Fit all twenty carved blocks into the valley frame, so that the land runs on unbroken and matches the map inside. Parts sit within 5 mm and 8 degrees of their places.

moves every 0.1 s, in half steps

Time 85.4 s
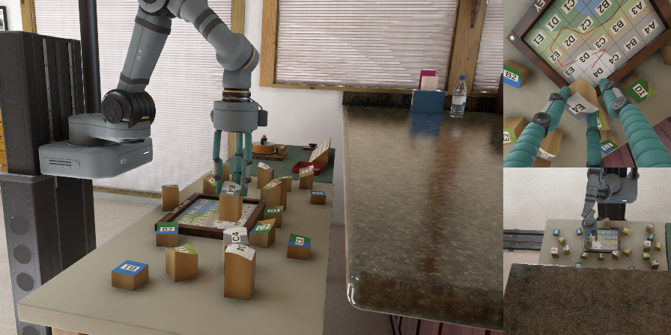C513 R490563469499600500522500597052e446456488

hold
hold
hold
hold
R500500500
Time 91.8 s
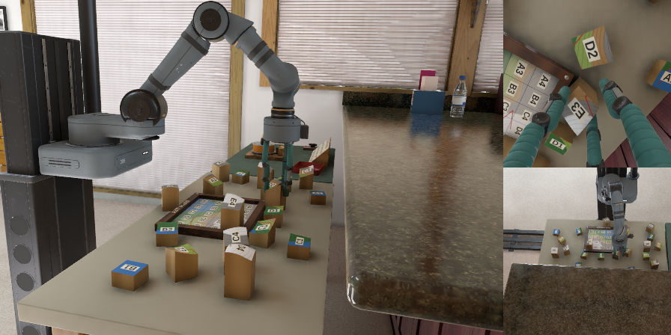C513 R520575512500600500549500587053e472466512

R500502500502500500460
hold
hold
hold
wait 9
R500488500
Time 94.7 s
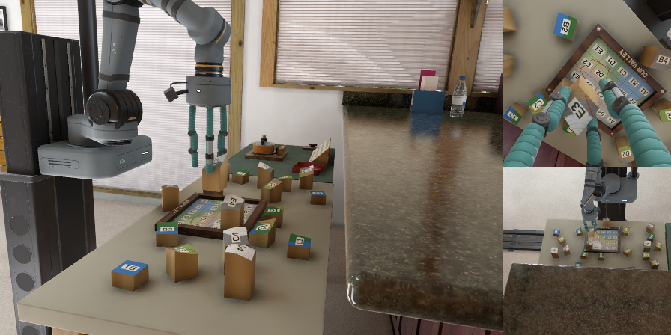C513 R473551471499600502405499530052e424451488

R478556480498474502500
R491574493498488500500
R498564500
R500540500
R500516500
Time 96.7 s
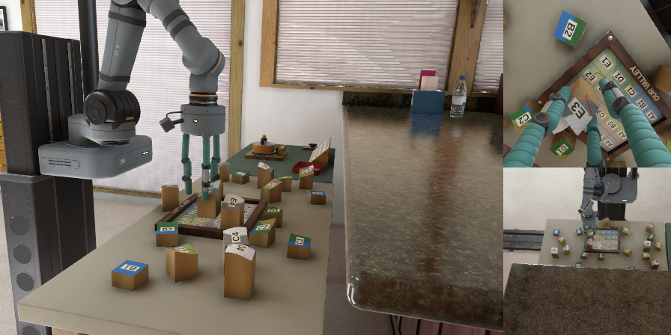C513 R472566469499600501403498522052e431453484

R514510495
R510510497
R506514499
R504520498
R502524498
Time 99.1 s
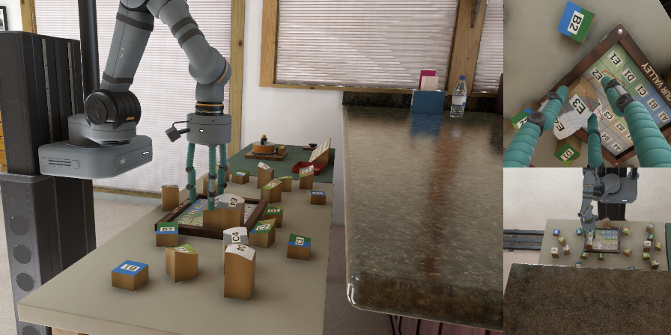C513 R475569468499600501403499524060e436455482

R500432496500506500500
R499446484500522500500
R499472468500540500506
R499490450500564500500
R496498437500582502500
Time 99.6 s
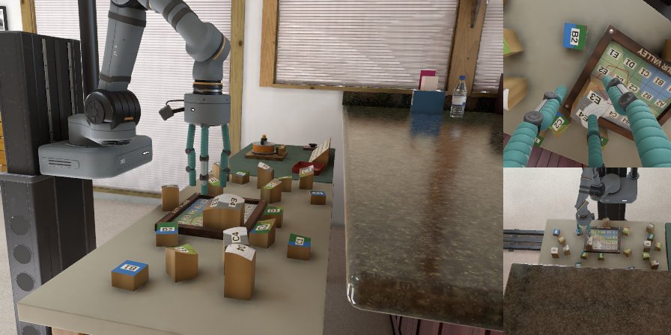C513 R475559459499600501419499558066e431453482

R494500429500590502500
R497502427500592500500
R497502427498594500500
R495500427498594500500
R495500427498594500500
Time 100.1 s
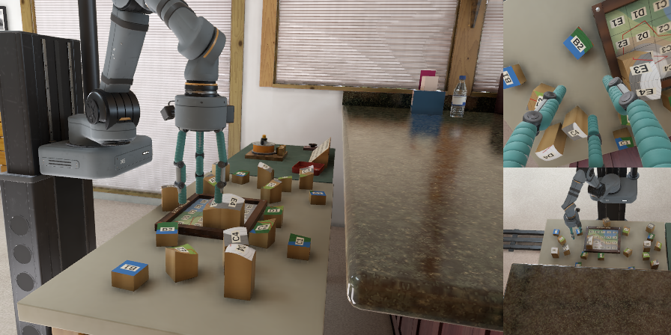C513 R474559440499600502493498600066e435456473

R497504427498594500500
R496516429498594500500
R496528429498592500500
R496536433498586500500
R497538444498574500500
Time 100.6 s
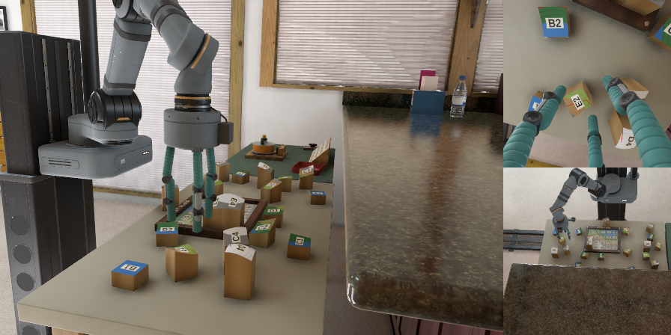C513 R473565421499600502570499571066e440462461

R499530462498552500500
R500516478498528500500
R501506492498512500500
R500502498
hold
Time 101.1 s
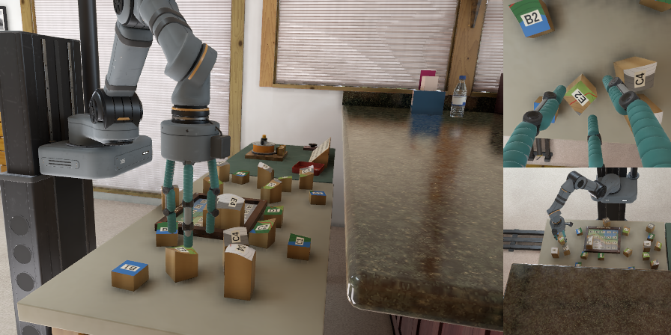C513 R473569417499600501583500556066e442466457

hold
R500512500
R500524500
R500532500
R500534500
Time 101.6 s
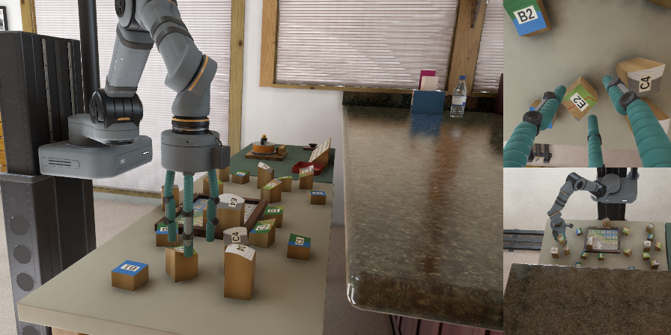C513 R473574417499600501583500556066e443467456

R500526500
R500516500498500498460
R500508500498500498460
R500504500500500500460
R500502500500500500460
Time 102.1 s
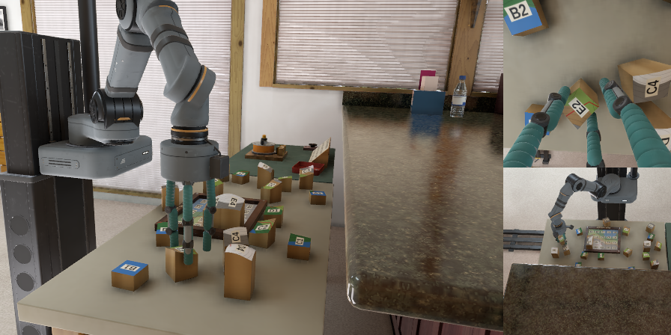C513 R473578417500600501583500556053e444469454

R500500500500500500460
R500500500500500500460
R502502500500500500460
hold
hold
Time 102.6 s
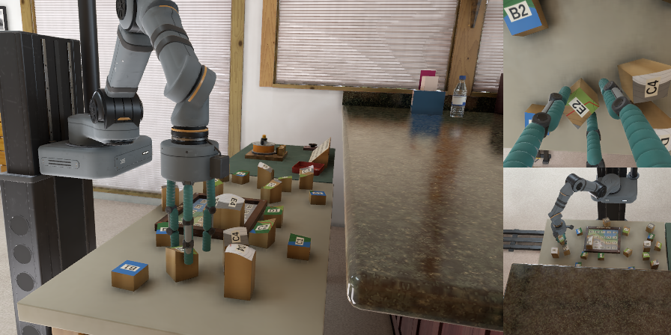C513 R473577417500600501583500556052e444469454

hold
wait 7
R497486508500490500500
R496468518500478500500
R491438535500458500500
R487414553500438500500
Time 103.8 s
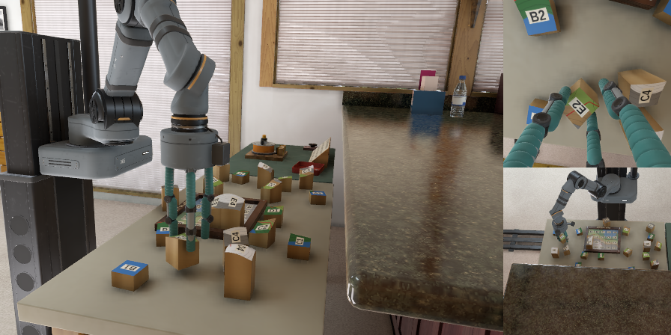C513 R472568423501600500567500574051e438461463

R486406567502420502500e450452562
R485412575502408502500
R485440579502404502500
R485468581502404502500
R485488579502406502500
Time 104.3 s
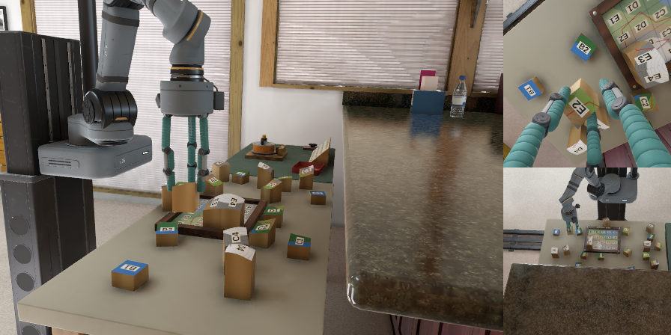C513 R468552441501600499497501600052e427453476

R483498579504404502500
R483500579502404502500
R485500579502404502500
R485500579502406502500
R485502573502412500500
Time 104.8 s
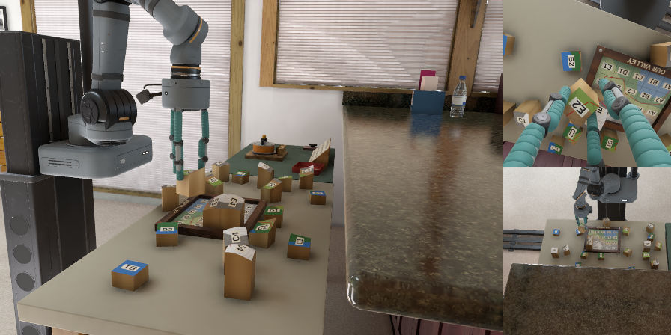C513 R463551461500600500421500561052e417451486

R489512559502428500500
R492526543502446500500
R496554524502470500500
R497574510502488500500
R500564502
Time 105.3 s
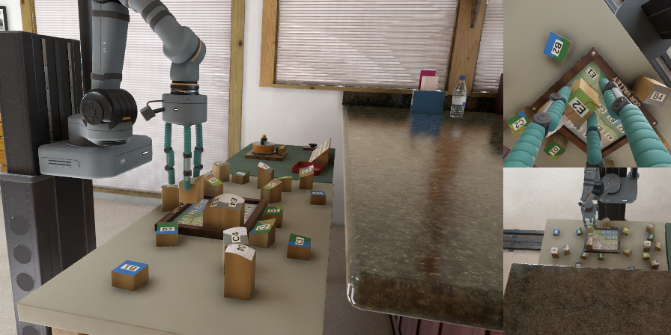C513 R461562471499600501402499522051e419451487

R500542500
R500520500
hold
hold
hold
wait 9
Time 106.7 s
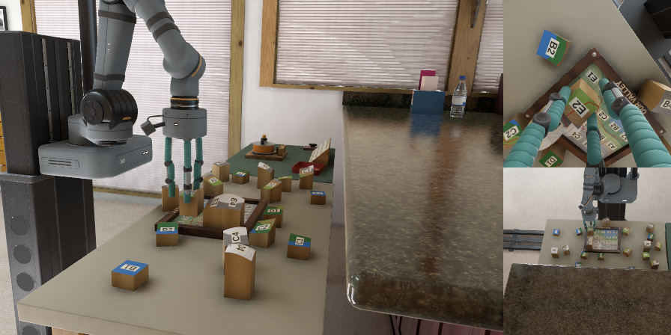C513 R461568471500600501403500523051e423451485

R506504499
R512506497
R514508497
R510508497
R506514499500500500500
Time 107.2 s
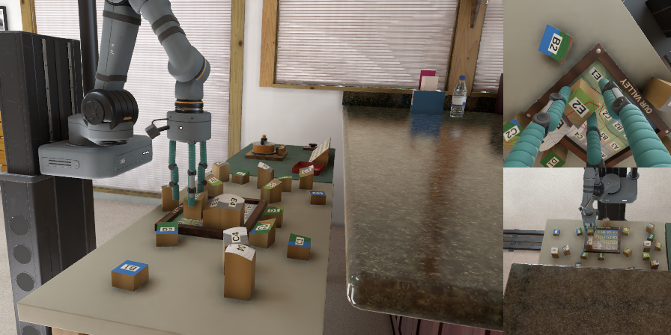C513 R464570471499600501403499523051e427452484

R504520498
R502524498
R500522498
R500516498
R500510496
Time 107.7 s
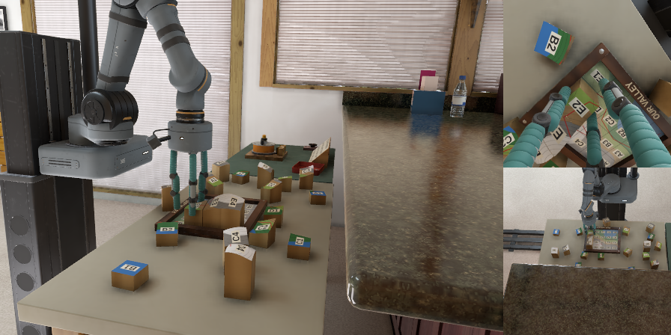C513 R464575470499600501403499523051e432454482

hold
hold
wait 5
R500500500500500500510
R500500500500500500508
hold
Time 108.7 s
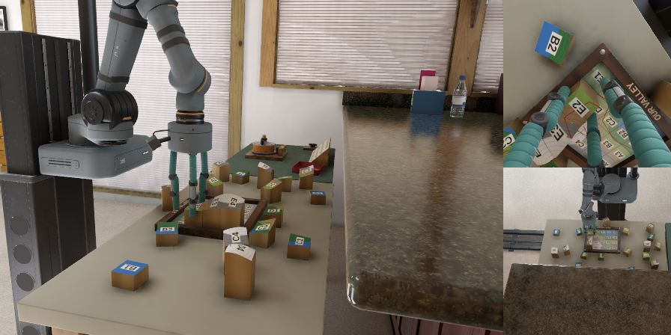C513 R464576470499600501403499523058e432454482

hold
hold
hold
R500486500
R500470500
R500446500
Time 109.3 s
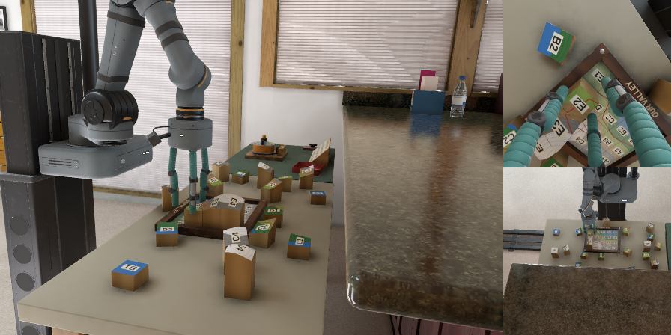C513 R464572470500600501403499523060e430453483

R500432496500502500500
R507442485500510500500
R515466467502522500508
R532488439504540498500
R544498412504558498500
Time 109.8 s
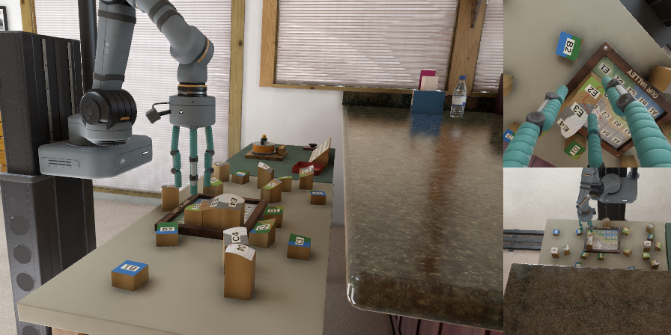C513 R468560463501600502408500539064e425452482

R552502394506570499500
R557502385506576499500
R557500381506580499500
R559500381504580498500
R559500381504580498500
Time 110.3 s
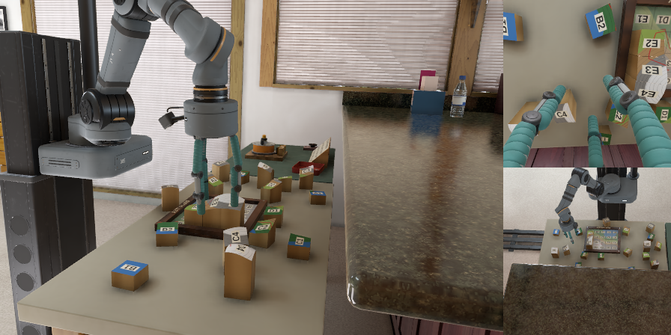C513 R483560433504600508455495589068e441462463

R559502383506578499500
R552504394506570499500
R544504410504558500500
R534504437502542500500
R522504462500524498500
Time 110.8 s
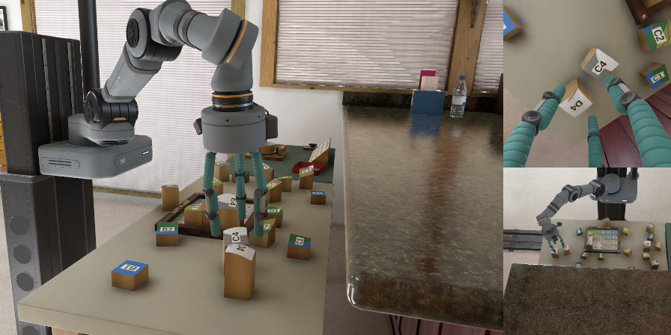C513 R496561407507599511512488599068e452483444

R512502483498510498500
R505500494498504498500
hold
hold
R500512498
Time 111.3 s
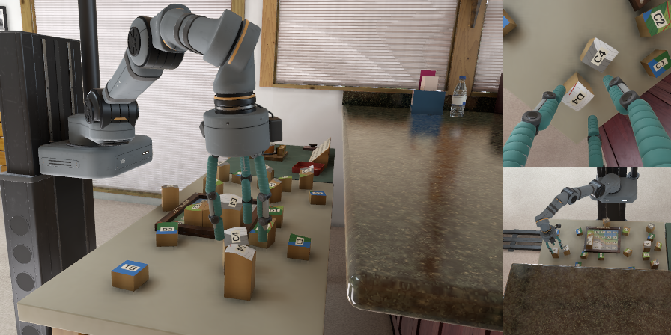C513 R497562405509599510517489598068e453486443

R500524498500498500500
R500532498
R500534498
R500528500
R500516500498500500460
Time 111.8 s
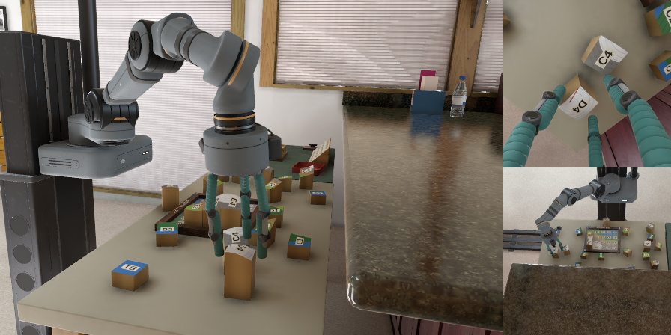C513 R497569405508599510516488598068e453487442

R500508500498500500460
R502504502500500500460
R500502500500500500460
R500500500500500500460
R500500500500500500460
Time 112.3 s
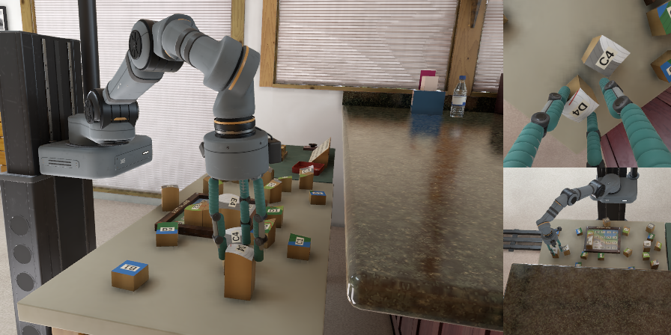C513 R497570405508599510516489598053e454487442

R500500500500500500460
R500500500500500500460
hold
hold
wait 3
R500498500
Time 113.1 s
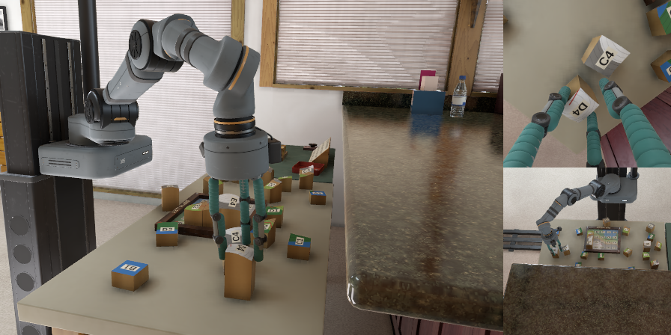C513 R497570405508599510516489598053e453487442

R500486500
R500468500
R500438500
R500414504
R498406522
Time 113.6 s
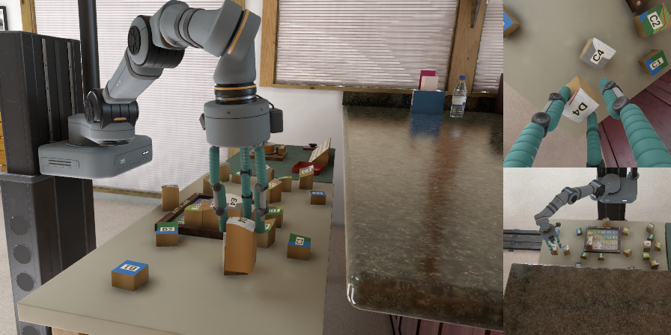C513 R497553407509599509516489598053e452483444

R498412544
R499440574e476434548
R497470598502502502500e466424565
R494486616502504500500
R494494628
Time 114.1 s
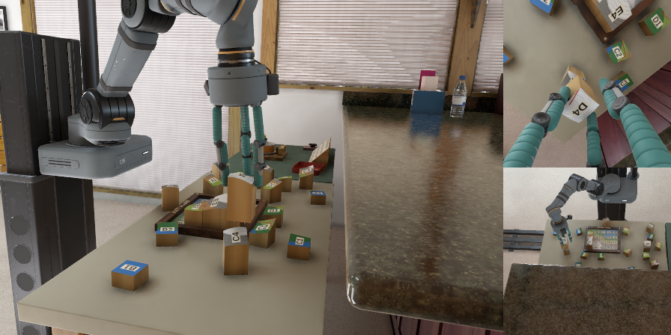C513 R496544429509599509518490598053e446467458

R496498638
R493500640502502502500
R494500638
R494500636502502502500
R494500628502502502500
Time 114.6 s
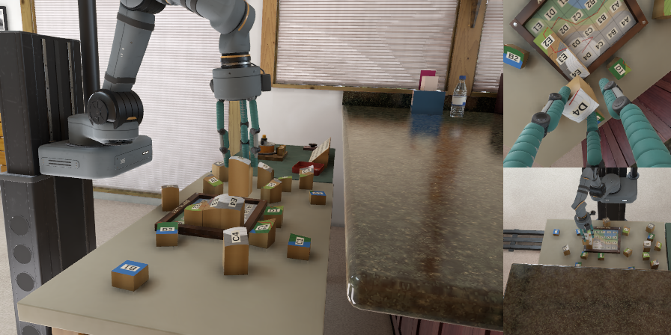C513 R494544470509599508520490597053e435454485

R494500614502502502500
R496508584
R497520552
R500546524
R499572506
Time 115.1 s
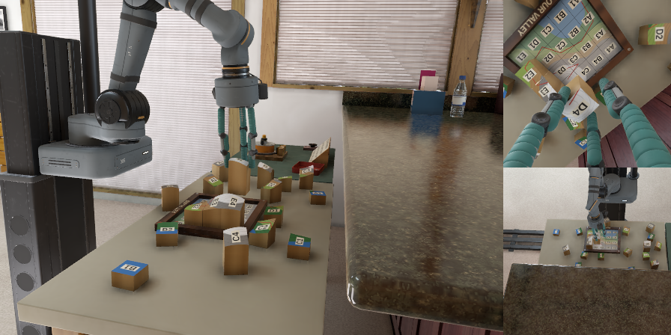C513 R493552483508599509521490597053e435453490

R500570500
R500548500
R498524500
R498508500
R500502498500502500500
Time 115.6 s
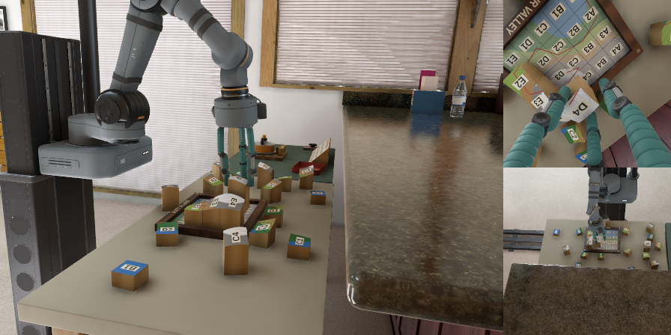C513 R493561483508599509521489597053e440454489

hold
R500498500
hold
hold
hold
hold
R500500500
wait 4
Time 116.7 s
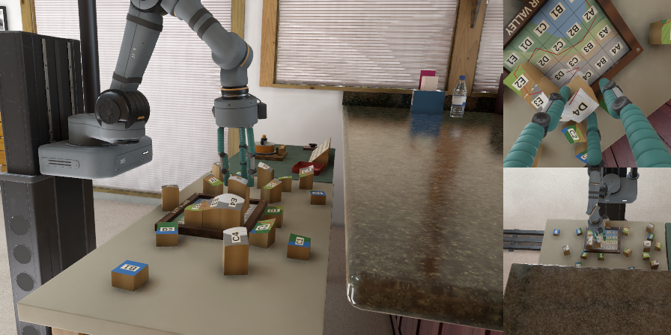C513 R493561483508599509522489597053e440454489

R499504492500500502500
R497506486502500504500
R497508486
R497508490500500500500
R499514494
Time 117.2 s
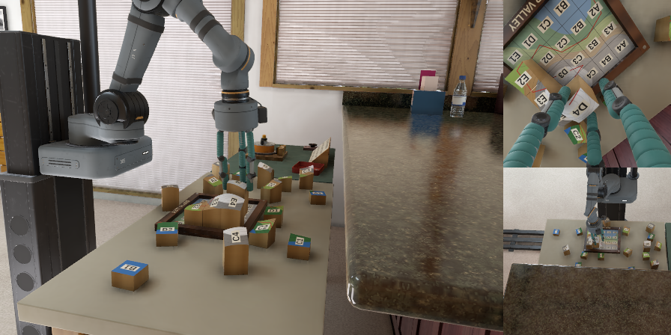C513 R493563480507599510522489597053e442455487

R500520496
R500522496
R500522496
R500516498
R502510498
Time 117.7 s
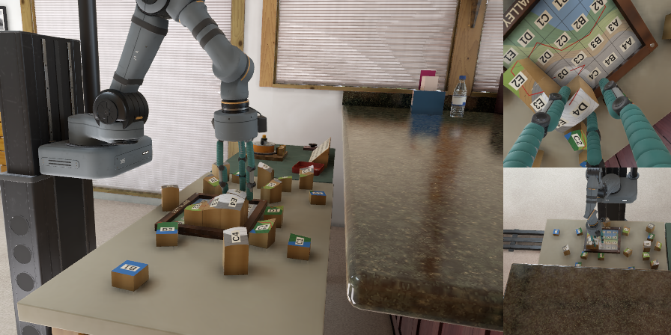C513 R493568479507599510522489597053e445457486

hold
hold
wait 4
R500502500500500500510
R500502500500500500508
hold
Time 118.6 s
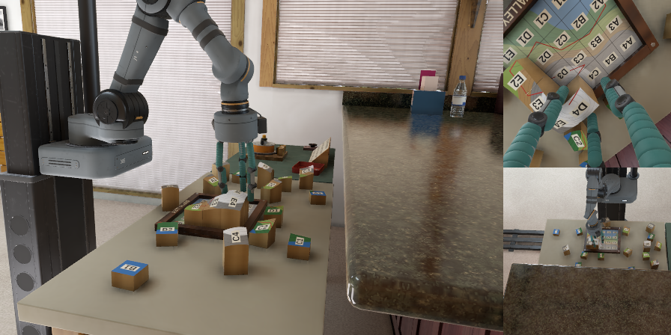C513 R493569479507599509522489597061e445457485

hold
hold
hold
R500486500
R500470498500502500500
R499456490500512502500
